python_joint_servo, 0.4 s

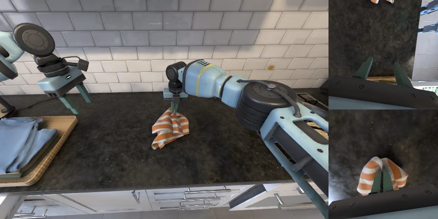R joints 107 2 -99 45 97 -85 39, 611 -52 987, -1 0 -100, 5 -100 0, 3. L joints 127 55 -99 96 110 -93 -58, 479 297 1132, -2 -14 -99, -98 19 0, 55. Torso joints 481. Base. Head 0 42. Camera 143 0 1410, 74 0 -67, 0 -100 0
right.servo_j([1.863, 0.038, -1.726, 0.780, 1.701, -1.481, 0.688])
right.gripper.move(0.003)
left.servo_j([2.211, 0.953, -1.723, 1.684, 1.912, -1.617, -1.019])
left.gripper.move(0.055)
torso.move(0.481)
base.move(0.000, 0.000, 0.000)
head.move(0.001, 0.732)

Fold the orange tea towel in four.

right.servo_j([1.852, 0.013, -1.725, 0.723, 1.695, -1.477, 0.657])
right.gripper.move(0.000)
